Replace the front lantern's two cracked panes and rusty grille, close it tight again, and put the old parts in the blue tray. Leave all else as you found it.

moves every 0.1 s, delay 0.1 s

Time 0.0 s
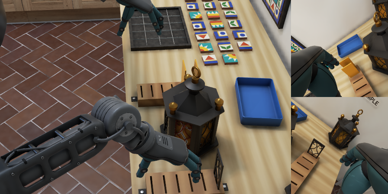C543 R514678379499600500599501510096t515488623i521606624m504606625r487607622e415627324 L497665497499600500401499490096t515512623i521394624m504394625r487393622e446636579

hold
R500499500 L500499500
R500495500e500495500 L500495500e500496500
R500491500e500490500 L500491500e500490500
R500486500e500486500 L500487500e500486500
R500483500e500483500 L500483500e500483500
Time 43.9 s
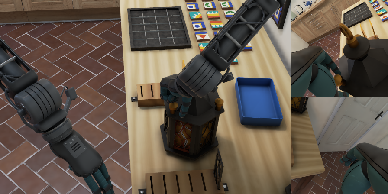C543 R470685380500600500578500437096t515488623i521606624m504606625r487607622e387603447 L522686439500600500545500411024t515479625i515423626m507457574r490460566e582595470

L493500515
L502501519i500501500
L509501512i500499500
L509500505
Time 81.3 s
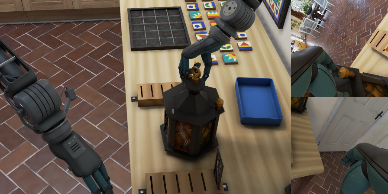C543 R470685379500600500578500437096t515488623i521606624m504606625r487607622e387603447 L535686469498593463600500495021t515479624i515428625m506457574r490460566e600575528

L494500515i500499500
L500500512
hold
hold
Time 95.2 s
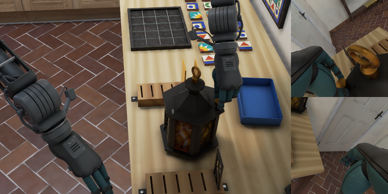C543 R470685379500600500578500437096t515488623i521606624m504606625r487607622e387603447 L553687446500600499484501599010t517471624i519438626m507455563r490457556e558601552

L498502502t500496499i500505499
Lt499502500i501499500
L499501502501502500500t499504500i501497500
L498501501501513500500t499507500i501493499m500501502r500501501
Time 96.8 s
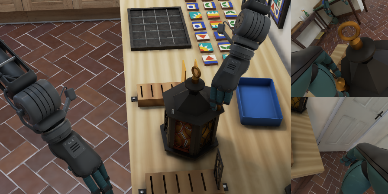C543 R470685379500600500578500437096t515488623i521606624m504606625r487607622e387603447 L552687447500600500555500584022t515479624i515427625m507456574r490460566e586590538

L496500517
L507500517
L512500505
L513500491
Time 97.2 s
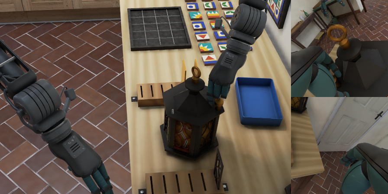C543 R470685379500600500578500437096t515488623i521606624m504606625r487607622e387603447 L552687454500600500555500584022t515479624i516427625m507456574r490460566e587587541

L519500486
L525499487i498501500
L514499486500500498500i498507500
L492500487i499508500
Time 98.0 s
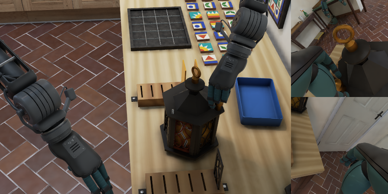C543 R470685379500600500578500437096t515488623i521606624m504606625r487607622e387603447 L551687451500600500555500584021t515479624i515429626m507456574r490460566e586588540

L511500505
L513500491
L519500486
L525499487
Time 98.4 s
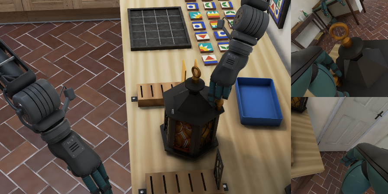C543 R469685379500600500578500437096t515488623i521606624m504606625r487607622e387603447 L553687451499600500556500583023t515479624i516425626m507456574r490460566e588586540

L514500486i499507499
L493501487i500508498
L477500497i500502499
L476499512i500499500
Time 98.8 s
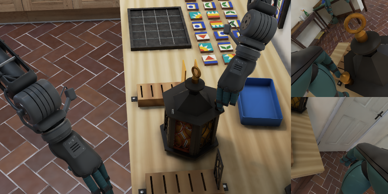C543 R470685379500600500578500437096t515488623i521606624m504606625r487607622e387603447 L555687446500600500555500583021t515479624i515429625m507456574r490460566e588588536

L489500522
L503500519
L511500505
L513500491
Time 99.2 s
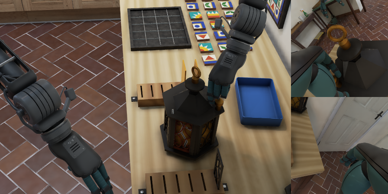C543 R470685379500600500578500437096t515488623i521606624m504606625r487607622e387603447 L552687453500600500555500583022t515479624i515426625m507456574r490460566e587586541

L520500487
L525499487
L514500487i499508499
L491501487i500508499
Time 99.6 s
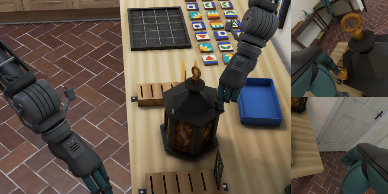C543 R470685379500600500578500437096t515488623i521606624m504606625r487607622e387603447 L559687448500600500555500583022t515479624i515427625m507456574r490460566e589587537

L477500497i500502500
L476499512i500499500
L490500522
L503500519
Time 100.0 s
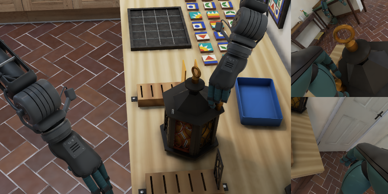C543 R470685379500600500578500437096t515488623i521606624m504606625r487607622e387603447 L550687450500600500555500583021t515479624i515428625m507456574r490460566e587589538

L511500505
L513500491
L519500486i499501500
L525499487
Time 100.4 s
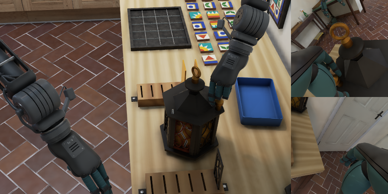C543 R469685379500600500578500437096t515488623i521606624m504606625r487607622e387603447 L553687451499600500555500583023t515479624i516424625m507456574r490460566e588586540

L514500487i499507500
L492501487i500507500
L477500496i500502500
L476499513
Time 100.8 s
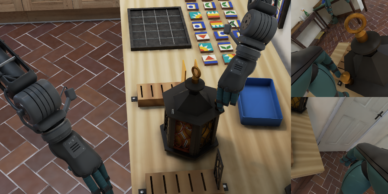C543 R470685379500600500578500437096t515488623i521606624m504606625r487607622e387603447 L555687446500600500555500583021t515479624i515429626m507456574r490460566e589588536

L489500523i500499500
L503500519
L511500505
L513500491
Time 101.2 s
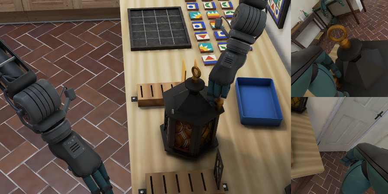C543 R470685379500600500578500437096t515488623i521606624m504606625r487607622e387603447 L552687453500600500555500584022t515479624i515426626m507456574r490460566e587586541

L520500487
L525500487
L513500487i499508499
L491500487i500508499
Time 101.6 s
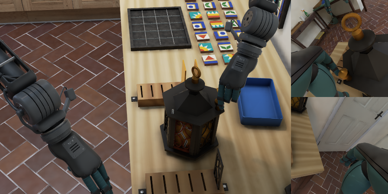C543 R470685379500600500578500437096t515488623i521606624m504606625r487607622e387603447 L559687449500600500555500583023t515479624i515425626m507456574r490460566e589586538

L477500496i500502500
L476500513i500499500
L489500523
L504500519
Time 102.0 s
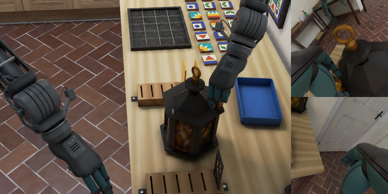C543 R470685379500600500578500437096t515488623i521606624m504606625r487607622e387603447 L550687450500600500555500583021t515479624i515428625m507456574r490460566e587588538

L512500505
L513500492
L519500487
L525500487i499503500
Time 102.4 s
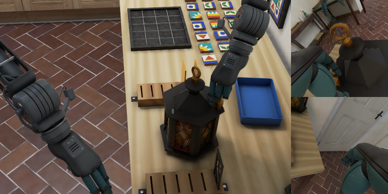C543 R469685379500600500578500437096t515488623i521606624m504606625r487607622e387603447 L553687451499600500556501583023t515479624i516424626m507456574r490460566e589586540

L514500487i499508499
L492500487i500508499
L477500496i500502500
L476500512i500499500
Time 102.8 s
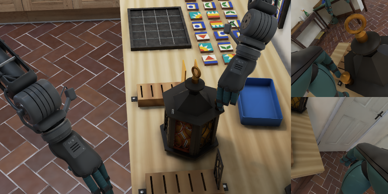C543 R470685379500600500578500437096t515488623i521606624m504606625r487607622e387603447 L555687446500600500555500583021t515479624i515429625m507456574r490460566e589587536

L489500522
L503500520
L512500505
L513500491
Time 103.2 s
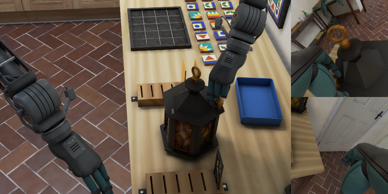C543 R470685379500600500578500437096t515488623i521606624m504606625r487607622e387603447 L552687454500600500555500583022t515479624i515427625m507456574r490460566e588586540

L519500486
L525499487i498501500
L514500487i498507500
L493501486i499508500e500508489
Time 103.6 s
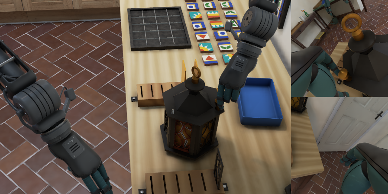C543 R470685379501600500578500437096t515488623i521606624m504606625r487607622e387603447 L559687448500600500555500583022t515479624i515427625m507456574r490460566e590586537

L482500491i500502500e497508494
L485499501
L491501506i501499500
hold
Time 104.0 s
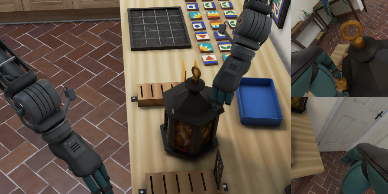C543 R470685379500600500578500437096t515488623i521606624m504606625r487607622e387603447 L553687447500600500555500583021t515479624i515429626m507456574r490460566e589588536

L500499499i500499500
hold
hold
hold
L495500506
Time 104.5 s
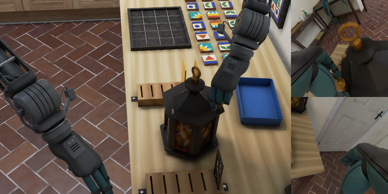C543 R470685379500600500578500437096t515488623i521606624m504606625r487607622e387603447 L552687447500600500555500584021t515479624i515428626m507456574r490460566e589588536

L492500512
L497501518
L506500517
L512500505
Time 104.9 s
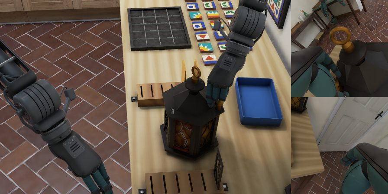C543 R470685379500600500578500437096t515488623i521606624m504606625r487607622e387603447 L551687451500600500555500584021t515479624i515428626m507456574r490460566e588587539

L513500491
L519500486
L525499487i498502499
L514500487i498508499
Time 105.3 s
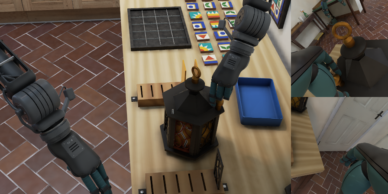C543 R469685379500600500578500437096t515488623i521606624m504606625r487607622e387603447 L556687449500600499555501583025t515479624i515421626m507456574r490460566e591585537

L492501488i500508499
L477500496i500502500
L476499512i500499500
L489500523
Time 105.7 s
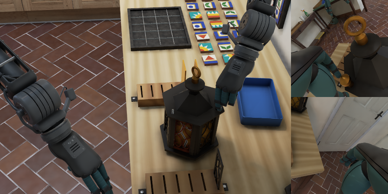C543 R470685379500600500578500437096t515488623i521606624m504606625r487607622e387603447 L554687446500600500555500583021t515479624i515429625m507456574r490460566e589587535

L503500519i500499500
L512500505
L513500491
L520500487
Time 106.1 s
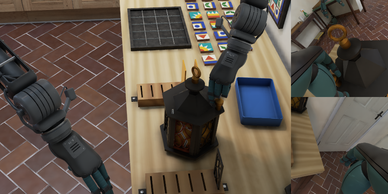C543 R469685379500600500578500437096t515488623i521606624m504606625r487607622e387603447 L552687453500600500555500583022t515479624i516426625m507456574r490460566e590585538

L526499487
L514500487i499508499
L491501487i500508499
L476500496i500502500
